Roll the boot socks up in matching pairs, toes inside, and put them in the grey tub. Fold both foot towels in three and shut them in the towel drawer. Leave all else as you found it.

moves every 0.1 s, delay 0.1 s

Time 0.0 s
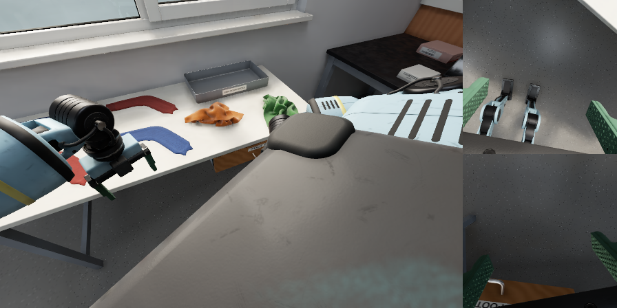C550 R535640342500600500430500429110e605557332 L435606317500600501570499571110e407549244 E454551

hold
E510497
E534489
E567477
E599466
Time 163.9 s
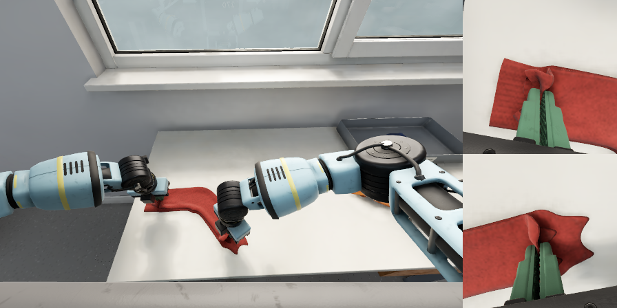C548 R500651304500600500558501418003e571566303 L436650336499598521600500504003e380566282 E500548

hold
R499501500 L499502499
R498502500499500500510 L498503498500500500510
R498502500499500500505 L498502498500500500505
R500500500500500500504 L499500500500500500504
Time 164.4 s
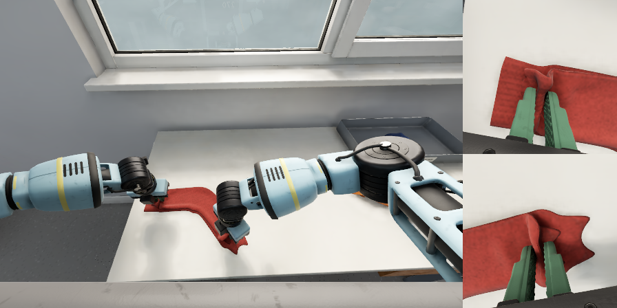C548 R500652304500600500558500418013e571566302 L435651335499598521600500504013e380566281 E500548

R501500498 L498500500
R503500497500500500513 L497500500500500500514
R503500496 L495500500
R503500496500500500508 L495500500500500500509
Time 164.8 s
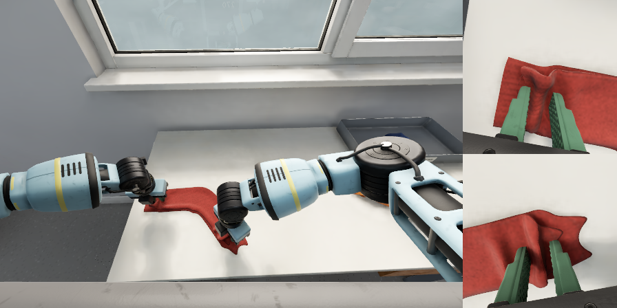C548 R500652303500600500558500418023e571567302 L434651335499598521600500504023e379566281 E500548

R503500496 L495500500
R503500496500500500508 L496500499500500500508
R503500496 L495500499
R503500496500500500509 L495500500500500500508
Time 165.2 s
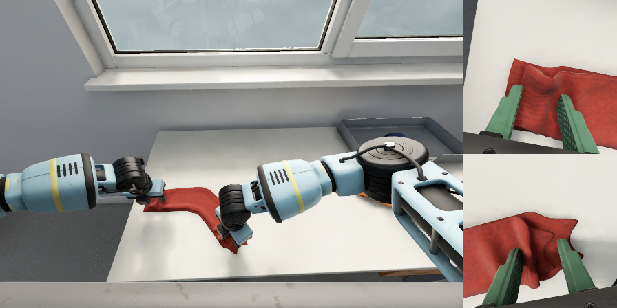C548 R502652301500600500558500418039e573567302 L432651335499598521600500504040e377565280 E500548

R503500496 L495501500
R503499497 L496499500
R502493498 L497493500
R501486499 L498486500500500500503e496490499
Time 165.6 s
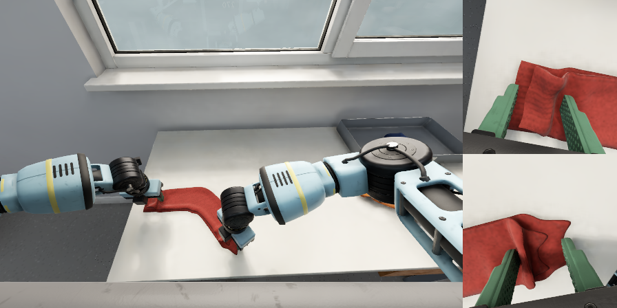C548 R503651300500600500558500418048e574567302 L430650335499598521600500504048e377565279 E500548

R500483499 L499483500
R500483499500500500504 L499483500
R500483500 L500483500
R500484500 L500484500
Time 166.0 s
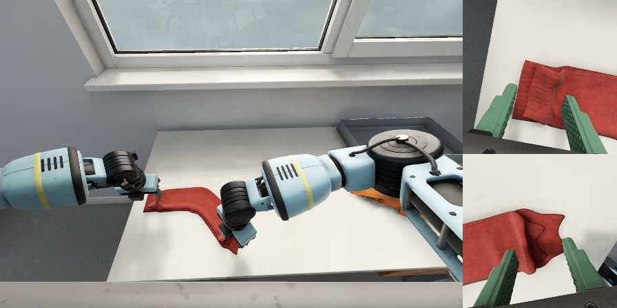C548 R503643300500600500558500418052e575562303 L429642335499598521600500504051e375560278 E500548

R500490500 L499490500
hold
L500500500
hold
hold
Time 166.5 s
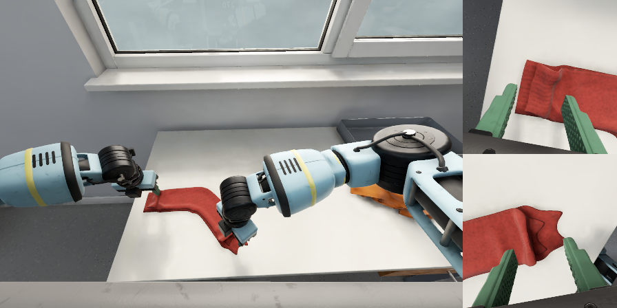C548 R503641300500600500558500418052e576560303 L429640335499598521600500504051e374559278 E500548

hold
R514493502500504499500 L509496496499490499500
R528486504500507499504 L517492492498480499503
R535483505500509500500e535484495 L521490489498476499500
R535484504500509500500e534484493 L522491489498476499500
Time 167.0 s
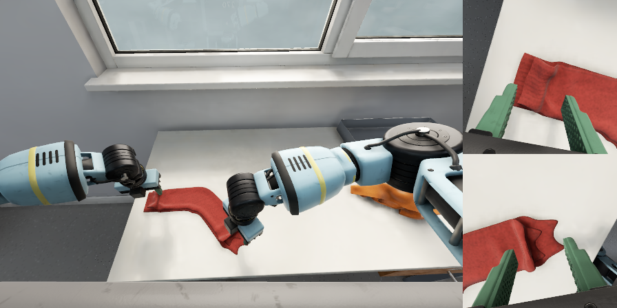C548 R509638300500600500553500415056e582558302 L433638333497598519598499519054e376560279 E500548

R533484504500509500500e534486490 L521491489498476499500
R532483505500509500504e533487488 L520491490498476499500
R533484505499509499500e532487487 L520492489498476499500
R534485504499510499500e532488485 L521491489498476499500
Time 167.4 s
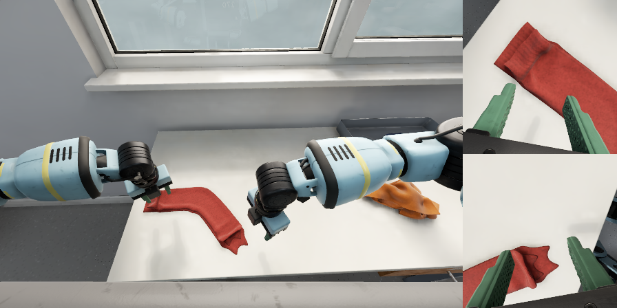C548 R525629302500600500540500408060e600550297 L443634328492599513583499556054e382562285 E500548

R535489503500512500500e533491482 L522490490498476498500
R537494502500515500500 L522491490498476498500
R538496502500516499500 L522493489498476498500
R537496503500517499504 L524496488499475498500e515503510
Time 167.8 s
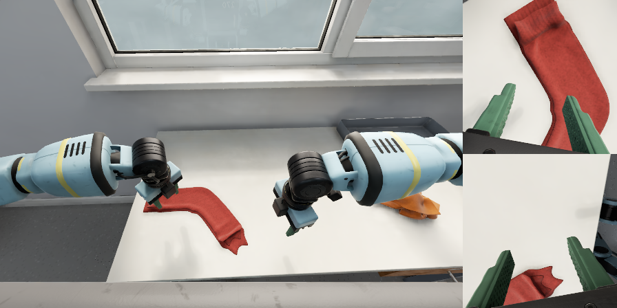C548 R539625303500600500524500403060e611548290 L451630323491599508561499579054e386563288 E500548

R537497502500517500500 L526500487499474498500
R538497502500516500500 L527501487500473498500
R538497502500516500500 L527502487500472498500
R537497502500516500503 L527502488501472497500
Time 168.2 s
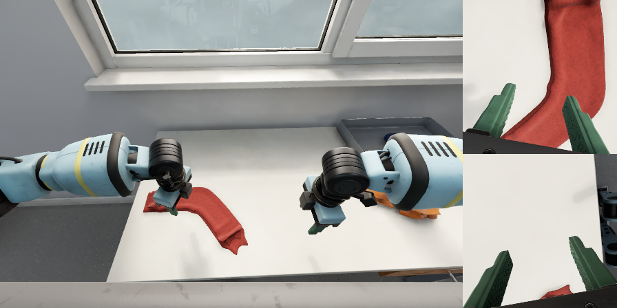C548 R555624304500600500499500400064e624547278 L462629318493600503526499597054e393566292 E500548

R537497502500516499500e521494472 L527502487500472497500
R538497502500517499500 L528502487500472497500
R538496502500517500500 L528502488500472497500
R538497502500516500500 L528503487500473498500
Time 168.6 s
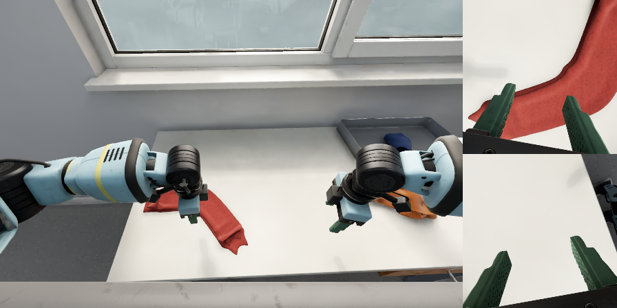C548 R572622305500600500474500403067e634545265 L474630312496600501484499599054e401571295 E500548

R538497502500516499500 L528502487501473498500
R535497502500515499503 L526502488501474498500
R521498501500509500500 L516501493500483498500
R507499500500503500500 L505500498
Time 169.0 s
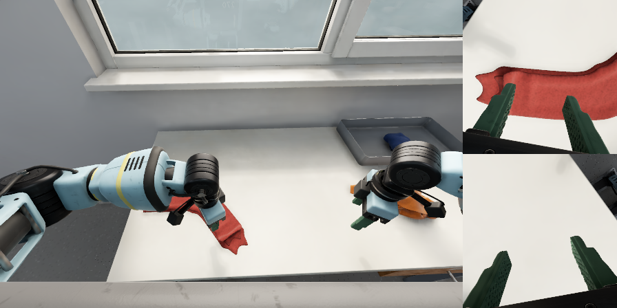C548 R588621305500600500452500412068e640545253 L486631307499600500446500584054e410577296 E500548

hold
hold
hold
hold
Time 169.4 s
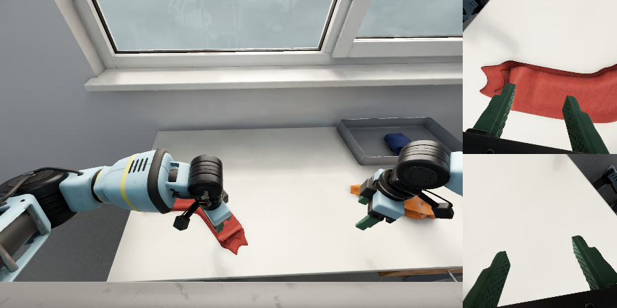C548 R589621305500600500449500414070e641545251 L487631306500600500442500581054e411578295 E500548

B503498500
B513492499
B524484498
B530479498
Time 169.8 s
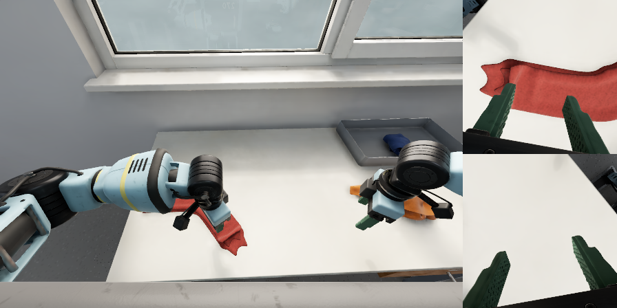C547 R590620305501600501450501414070e643545254 L487631307501600501442500582054e413578299 E500548

B528480499
B518488499
R498498497
hold
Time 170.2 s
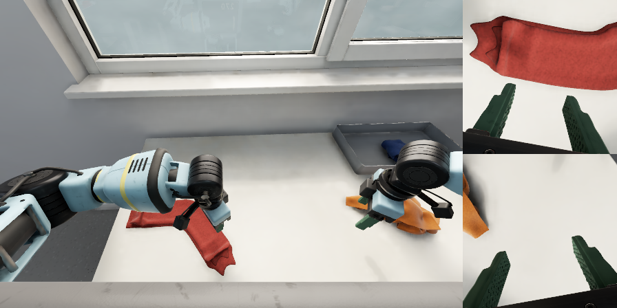C548 R589621305500600500450500414070e639545250 L487631306500600500442500581054e409578294 E500548

hold
hold
hold
hold
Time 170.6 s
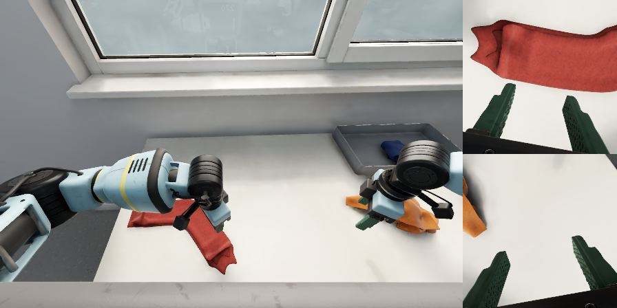C548 R589621305500600500450500414070e640545251 L487631306500600500442500581054e410578295 E500548

hold
hold
hold
hold
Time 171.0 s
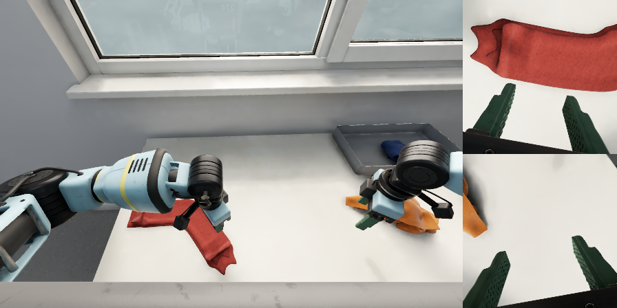C548 R589621305500600500450500414070e641545251 L487631306500600500442500581054e411578296 E500548

hold
hold
L503506493
L505511486501499501500
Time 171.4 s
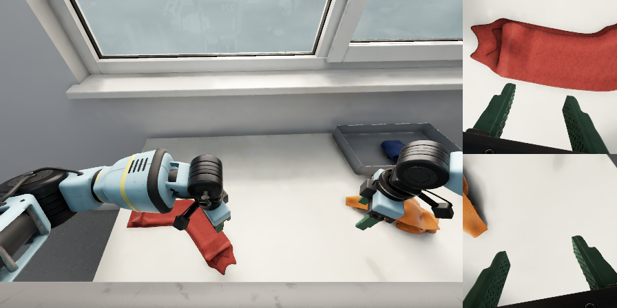C548 R589621305500600500450500414070e640545251 L487632305500600500442500581054e411579295 E500548

L506514482
L506513482501499501500
L506513482501499501500
L507513483502499501500
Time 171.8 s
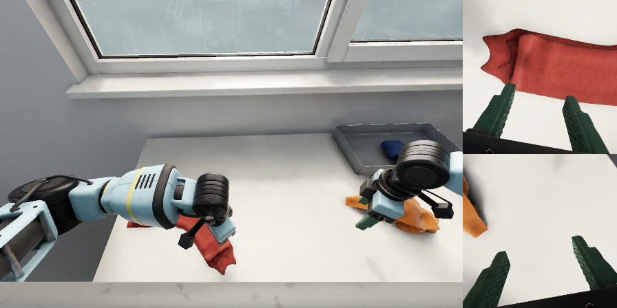C548 R589621305500600500450500414070e640545251 L490637298499600501441498581054e413582294 E500548

L507514483
L506514483501499501500
L506514483501499501500
L506513484501499501500
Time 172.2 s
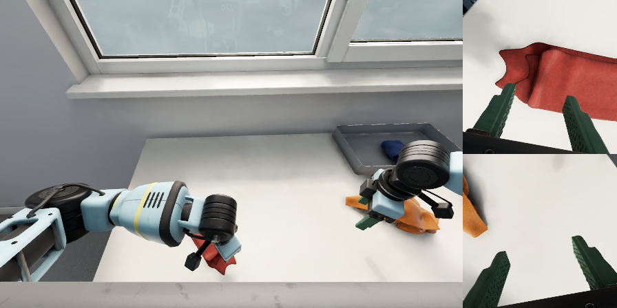C548 R589621305500600500450500414070e640545251 L493644290497600504440495580054e417588292 E500548

L504512490
L501511496
L499510500
L499510500
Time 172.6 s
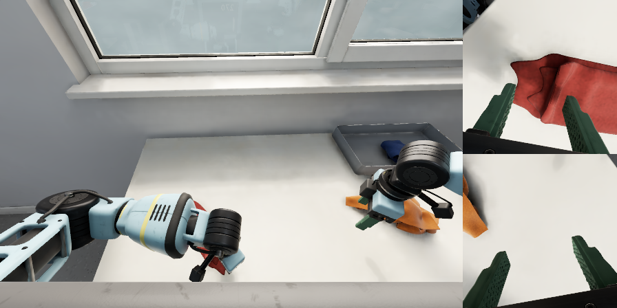C548 R589621305500600500450500414070e640545251 L494648287497600504439495579054e419590291 E500548

L500510500
L501510500
L500506500
hold
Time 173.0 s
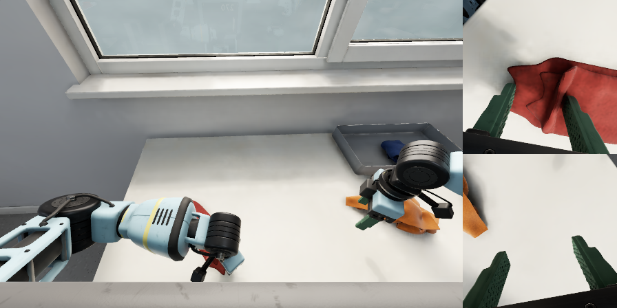C548 R589621305500600500450500414070e640545251 L494652287497600504439495579054e419592290 E500548

hold
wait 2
L500502501500500500497
L499502501
L498502502500500500494
